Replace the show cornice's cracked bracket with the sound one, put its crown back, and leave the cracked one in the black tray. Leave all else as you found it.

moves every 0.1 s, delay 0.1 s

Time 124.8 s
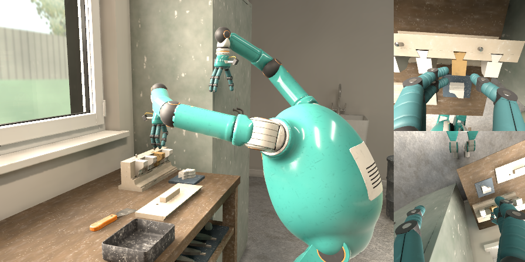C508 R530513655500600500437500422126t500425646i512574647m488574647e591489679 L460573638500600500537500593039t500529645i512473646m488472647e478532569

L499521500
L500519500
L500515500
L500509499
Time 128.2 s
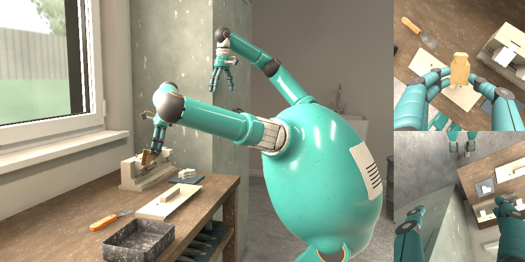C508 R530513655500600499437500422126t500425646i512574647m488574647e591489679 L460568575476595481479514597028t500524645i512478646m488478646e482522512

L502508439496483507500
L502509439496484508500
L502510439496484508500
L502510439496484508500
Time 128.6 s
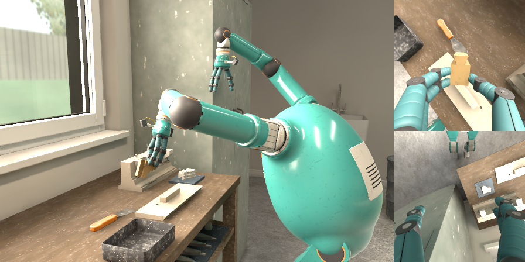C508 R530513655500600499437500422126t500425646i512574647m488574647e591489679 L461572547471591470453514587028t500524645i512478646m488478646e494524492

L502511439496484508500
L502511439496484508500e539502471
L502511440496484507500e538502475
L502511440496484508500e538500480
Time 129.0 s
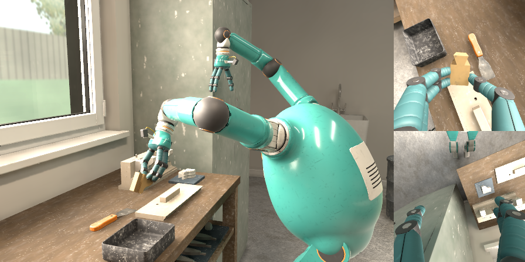C508 R530513655500600499437500422126t500425646i512574647m488574647e591489679 L461577520469585457432512572028t500524645i512478646m488478646e511524477

L502511440496484508500e537498484
L502511440496484508500e534497487
L502511441496485508500e530497491
L502510445496486507500e525498493
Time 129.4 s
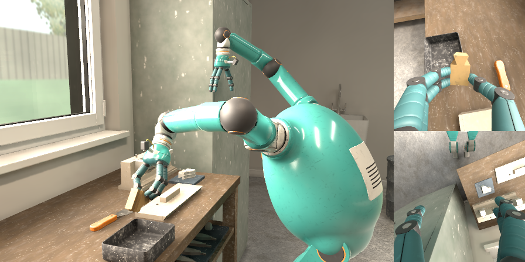C508 R530513655500600499437500422126t500425646i512574647m488574647e591489679 L462582492472579446415506552028t500524645i512478646m488478646e527524469

L502508458497489506500
L501504472498492504500
L500502486
hold
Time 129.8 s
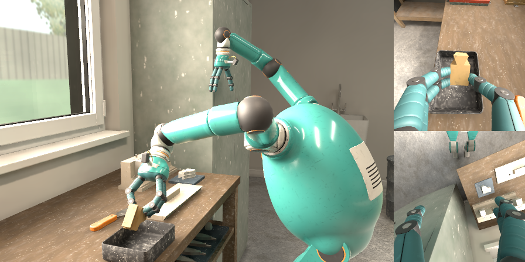C508 R530513655500600500437500422126t500425646i512574647m488574647e591489679 L462585473476575438407500537028t500524645i512478646m488478646e535523467

hold
hold
hold
L501506502
L502513503
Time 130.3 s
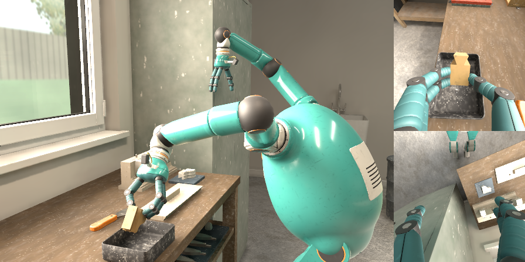C508 R530513655500600500437500422126t500425646i512574647m488574647e591489679 L462586472476574438407500536028t500524645i512478646m488478646e536523467

L503519504
L503524504500499500500e491503501
L502524502e489504502
L500522501e490502502
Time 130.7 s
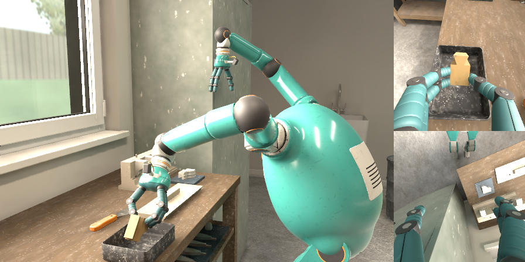C508 R530513655500600500437500422126t500425646i512574647m488574647e591489679 L463594474476574437406500535028t500524645i512478646m488478646e532523468

L500517500
L501511500
hold
L500501500
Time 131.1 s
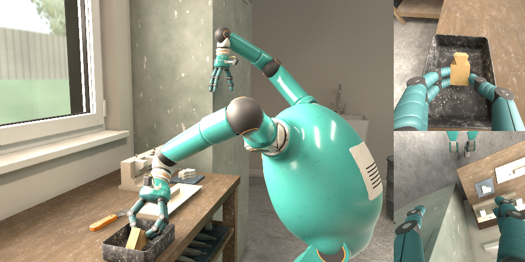C508 R530513655500600500437500422126t500425646i512574647m488574647e591489679 L464602474476574437406500535028t500524645i512478646m488478646e529524469

hold
hold
Lt500485495i500512496m500512496
Lt500495499i500504499m500504499
Lt500501500i500499500m500499500
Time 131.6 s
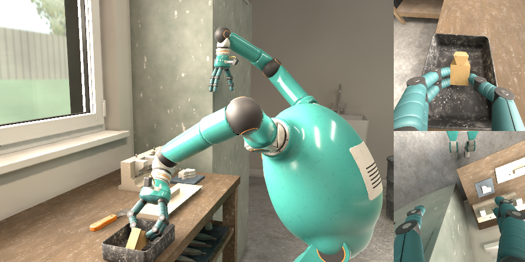C508 R530513655500600500437500422126t500425646i512574647m488574647e591489679 L464602474476574437406500535028t500524645i512478646m488478646e529523469

Lt500502500i500498500m500498500
Lt500503500i500497500m500497500
L500498500t500503500i500496500m500496500
L500489500t500505500i500495500m500495500
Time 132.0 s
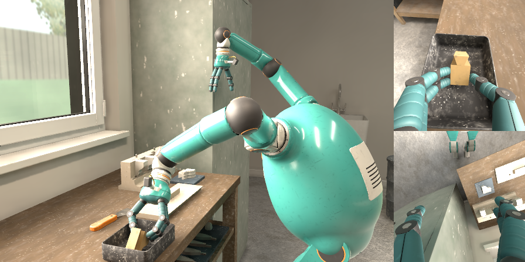C508 R530513655500600500437500422126t500425646i512574647m488574647e591489679 L464602474476574437406500535034t500527645i512476646m488476646e529524469

L500479501t500503500i500496500m500496500
L500469507500501499500i500497500m500497500e510500497
L500464517500502499500e505501498
L501472534499504497500e488501503
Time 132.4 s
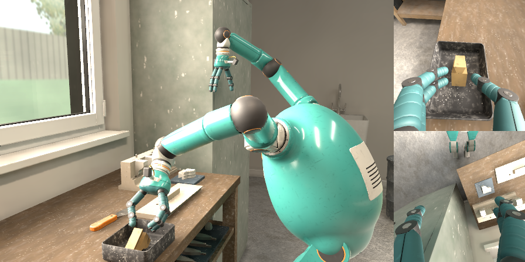C508 R530513655500600500437500422126t500425646i512574647m488574647e591489679 L463593475476575438407500536043t500531645i512471646m488471646e532523468

L502484550499506496500e471502509
L502492559499507495500e459503515
L502496562499508494500e452503521
L503497563499508495500e449503527
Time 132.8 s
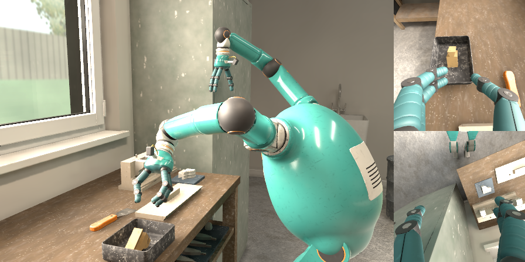C508 R530513655500600500437500422126t500425646i512574647m488574647e591489679 L465584495475575439410505544043t500531645i512470646m488470646e522524471

L503497563499508496500
L505498562498509497500
L506500559498510498500
L505501542499507499500e470500533
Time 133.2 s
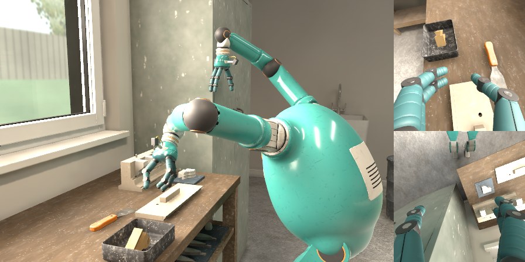C508 R530513655500600500437500422126t500425646i512574647m488574647e591489679 L467583523471575441417512555043t500531645i512470646m488470646e499525486

L503500523499504500500e485495520
L502499514500503501500e492494514
L502500513500503501500e493496512
L502501513499503500500
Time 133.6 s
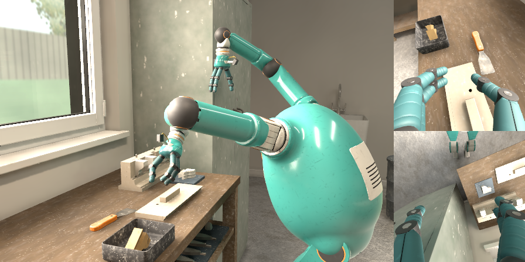C508 R530513655500600500437500422126t500425646i512574647m488574647e591489679 L468583536466574442422513562043t500531645i512470646m488470646e490524497

L502501514499503500500
L502500514500503501500
L502500514500503501500
L503500522499505501500
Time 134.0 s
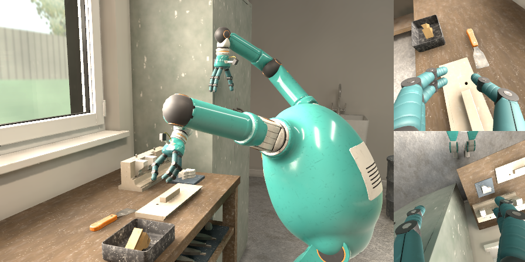C508 R530513655500600500437500422126t500425646i512574647m488574647e591489679 L469583543463573443425513565043t500531645i512470646m488470646e487523503

L507501541499509502500e483489544
L511502556499514503500e484478563
L514502561500517504500e493469571
L515503560502518505500e503469571
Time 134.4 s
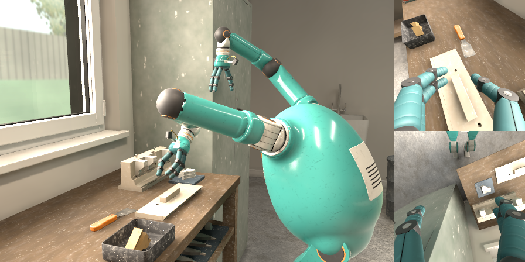C508 R530513655500600500437500422126t500425646i512574647m488574647e591489679 L472583559453571448435512575043t500531645i512470646m488470646e481518522

L516504559503519505500e509474566
L518504559504520505500e512481561
L519505558504520505500e512491556
L519506558503519504500e511501552
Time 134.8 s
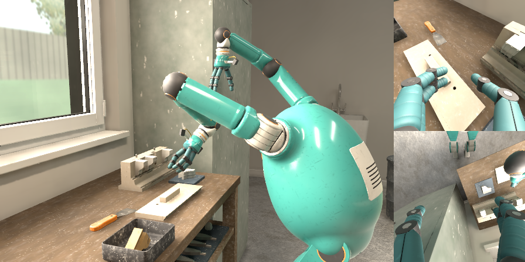C508 R530513655500600500437500422126t500425646i512574647m488574647e591490679 L479585586434567466458505591043t500531645i512470646m488470646e484506552

L519507558502518503500e513504549
L519507557501517502500e516506546
L520507556501515502500e517506542
L518507549501513501500e517506535
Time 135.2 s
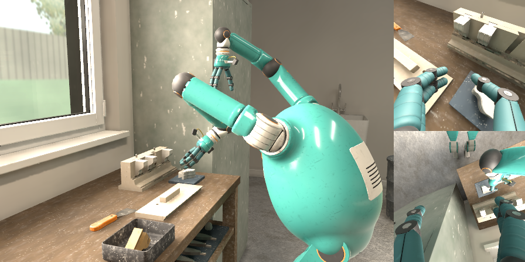C508 R530513655500600500437500422126t500425646i512574647m488574647e591489679 L488587612424564487484500599043t500531645i512470646m488470646e490507575

L514505536500510501500e513506525
L508503522500506500500e506505513
L503501509
L501500502500501500500
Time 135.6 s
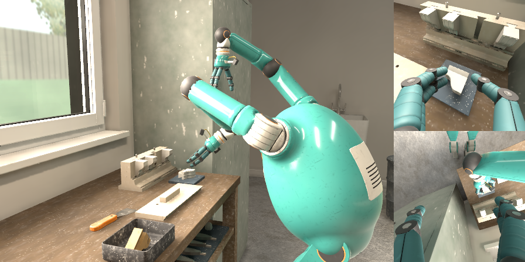C508 R530513655500600500437500422126t500425646i512574647m488574647e591489679 L494590629422563499499500600043t500531645i512470646m488470646e496510587

hold
hold
L500508497501499500500t500501500i500499500m500499500
L500516496
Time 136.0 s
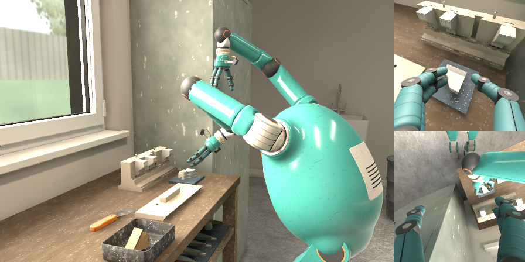C508 R530513655500600500437500422126t500425646i512574647m488574647e591489679 L495590630422563499499500600043t500531645i512470646m488470646e497510587

L500521497t500501500
L500522498
L500520499
L500516500
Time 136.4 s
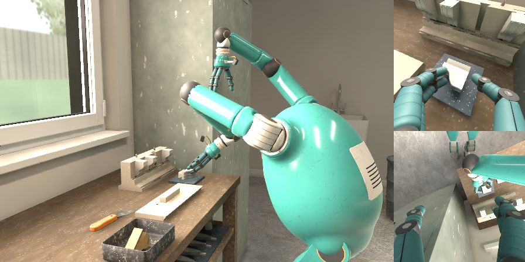C508 R530513655500600500437500422126t500425646i512574647m488574647e591489679 L495598629422563499499500600045t500532645i512470646m488469646e496516590

L500509500
hold
hold
Lt500496500i500504500m500504500
Lt500495500i500505500m500505500
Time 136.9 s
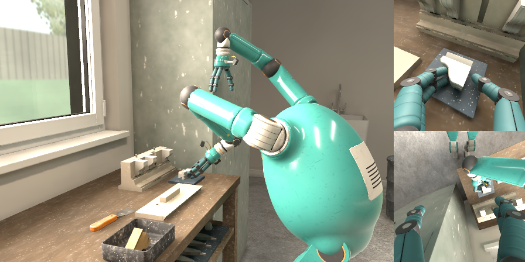C508 R530513655500600500437500422126t500425646i512574647m488574647e591489679 L495602628422563499499500600045t500532645i512470646m488469646e495519592

hold
Lt500495500i500505500m500505500
Lt500496500i500505500m500505500
Lt500496500i500505500m500505500
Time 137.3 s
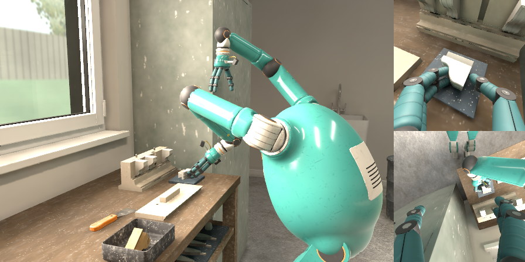C508 R530513655500600500437500422126t500425646i512574647m488574647e591489679 L495602628422563499499500600035t500526645i512474646m488474646e495519592

Lt500498500i500499500m500505500
Lt500501500i500499500m500505500
Lt500499500i500501500m500501500
Lt500491497i500508498m500505498
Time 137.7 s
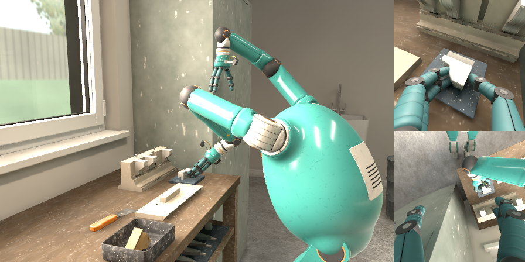C508 R530513655500600500437500422126t500425646i512574647m488574647e591489679 L495602628422563499499500600030t500524646i512475647m488479647e495519592

Lt500484495i500513497m500509497
Lt500484494i500512496m500510496
L500499500t500485495i500512496m500511496
L500490500i500513496
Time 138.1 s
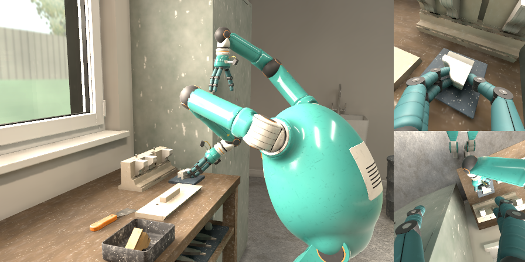C508 R530513655500600500437500422126t500425646i512574647m488574647e591489679 L495602628422563499499500600026t500522645i512477647m488480646e495519592

L499480500502499500500
L496472500508499497500m500510497e496478479
L493469500515500494500t500485495m500511497
L490471500520500492500t500483494i500515495m500513496
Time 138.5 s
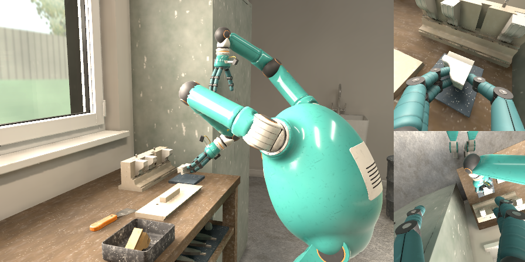C508 R530513655500600499437500422126t500425646i512574647m488574647e591489679 L494595629424564502498494600026t500522645i512477646m488480646e494513587

L488476499523500491500t500481492i500517494m500515495
L488477500524500491500t500480492i500518494
L488478500524500491500
L488478500524500491500e488502446
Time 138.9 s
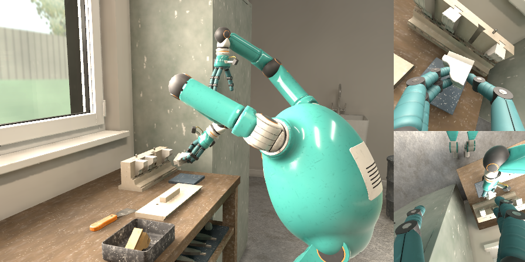C508 R530513655500600499437500422126t500425646i512574647m488574647e591489679 L489583629433570525495462592025t500521645i512477646m488481646e486508564

L487479499524499491500e491505446
L486480500524499491500e492511447
L483482502525500491500e494517449
L480485503525500491500e497518452
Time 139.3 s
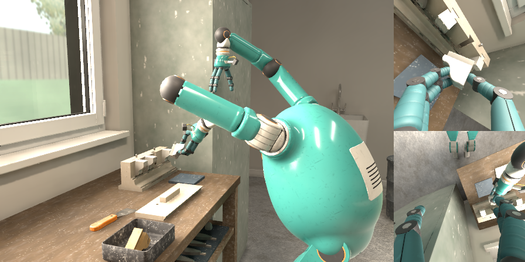C508 R530513655500600499437500422126t500425646i512574647m488574647e591490679 L484574630443565549486433573025t500521645i512478646m488481646e481511541

L476488503524500491500e500519457
L474488505524500491500e501520462
L472489505524500491500e502520468
L471493505524500491500e502518475
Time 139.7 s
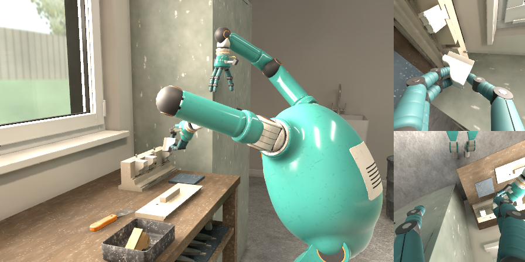C508 R530513655500600500437500422126t500425646i512574647m488574647e591490679 L474567632451550571475413543025t500521645i512478646m488481646e480519522

L472496506522500492500e500518484
L478503505514500495500e497520493
L484509505506500498500e494525497
L490508503503500499500e495522497
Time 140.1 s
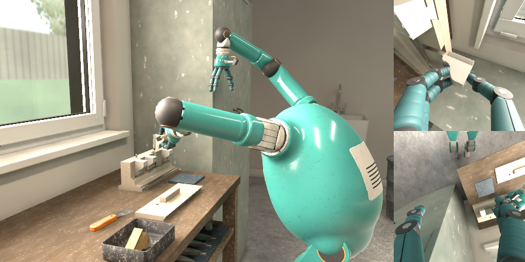C508 R530513655500600500437500422126t500425646i512574647m488574647e591489679 L463565635456532584464408517025t500521645i512478646m488481646e480527514

L496504501e498508500
Le500500501
hold
hold
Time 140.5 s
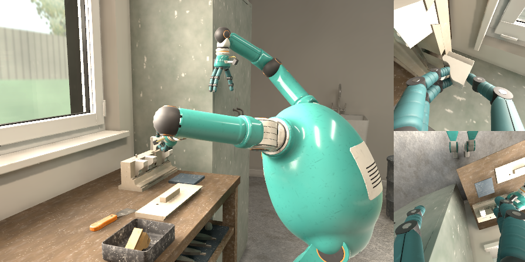C508 R530513655500600499437500422126t500425646i512574647m488574647e591489679 L460567636456530585463408514025t500521645i512478646m488481646e479532514

hold
hold
L500501500
L500502501499500499500
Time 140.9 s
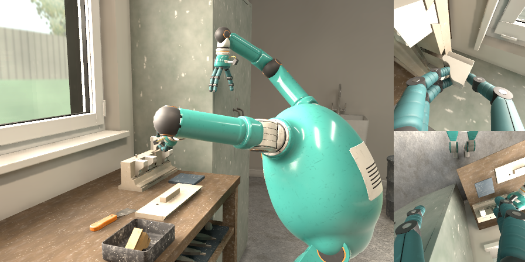C508 R530513655500600500437500422126t500425646i512574647m488574647e591490679 L460567636456530585463408514025t500521645i512478646m488481646e479532514

L501504501499499499500
L501505501499499499500
L500505501
L500505500500500499500
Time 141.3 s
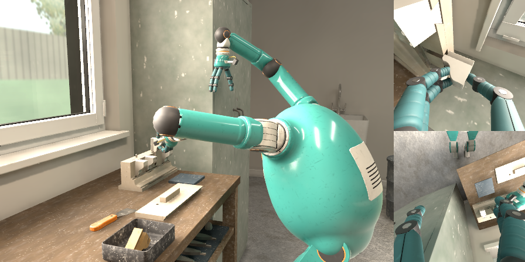C508 R530513655500600500437500422126t500425646i512574647m488574647e591490679 L460569636456532584462409515025t500521645i512478646m488481646e478533515

L501505500e498508500
L501504500
L500505500
L500506500
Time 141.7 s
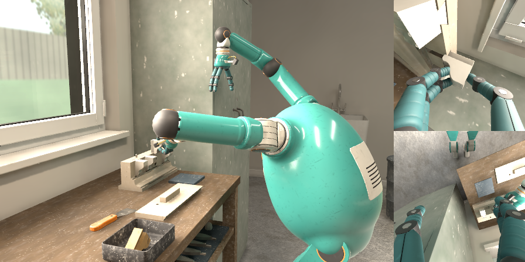C508 R530512655500600500437500422126t500425646i512574647m488574647e591489679 L460571636456533584461409515025t500521645i512478646m488481646e478535515

L500504500
hold
hold
L500506500
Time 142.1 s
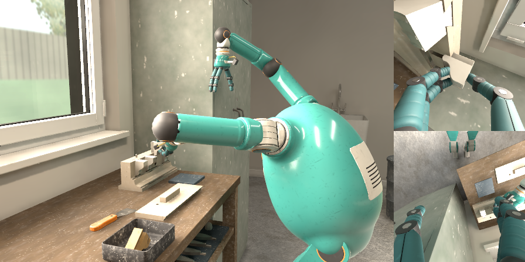C508 R530513655500600500437500422126t500425646i512574647m488574647e591489679 L460573636456533584461409515025t500521645i512478646m488481646e478537515

L500513500e498528498
L500518500e498537497
L500518500e500539498
L500516500500499501500e502538498
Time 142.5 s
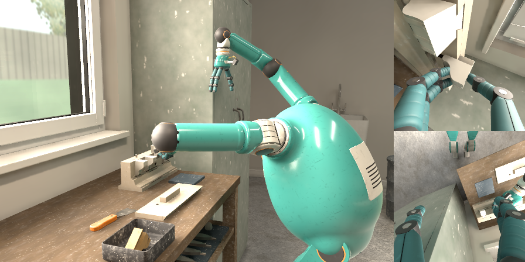C508 R530513655500600499437500422126t500425646i512574647m488574647e591490679 L460578637456533584461409515025t500521645i512478646m488481646e477547514

L500515500e503533499
L500513500e503525499
L500508500e502516499
L500503500e501508499
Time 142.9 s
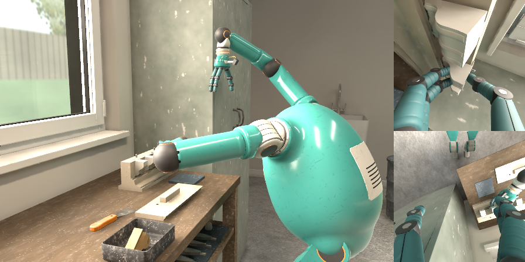C508 R530513655500600499437500422126t500425646i512574647m488574647e591489679 L460584637455533583461409515025t500521645i512478646m488481646e478561514

L500501500e501504500
hold
hold
hold
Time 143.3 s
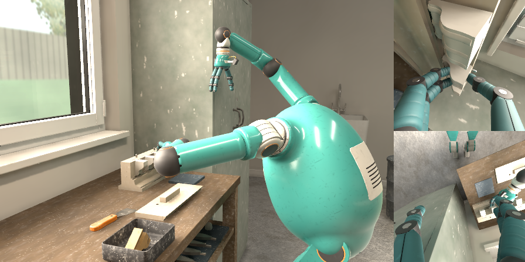C508 R530513655500600500437500422126t500425646i512574647m488574647e591489679 L460585637455532583462409515025t500521645i512478646m488481646e478563513

hold
Lt500490497i500509498m500508498
L500501500500501499500t500501500i500501500m500501500e501505498
Lt500501500i500499500m500499500e502508499
L500501500500499500500t500502500i500497500m500497500
